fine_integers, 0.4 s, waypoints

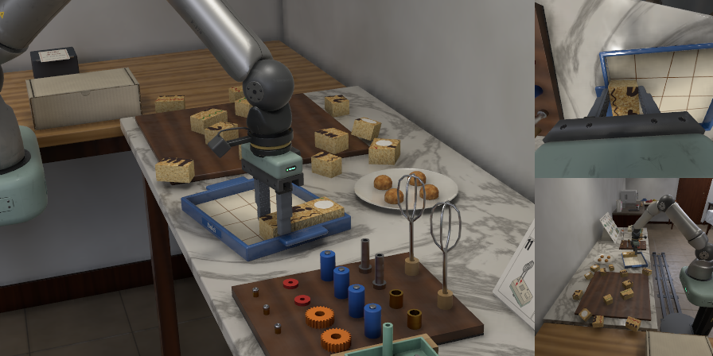R 474 -362 841, 0 1 -100, -24 97 1, 50. Base. Camera 112 -1574 1441, 26 89 -38, 95 -30 -5
47442,-36211,84123,3801,-31178,-140,5043,0,0,0

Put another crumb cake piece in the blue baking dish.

47431,-36203,84148,3936,-31161,-139,6543,0,5,0
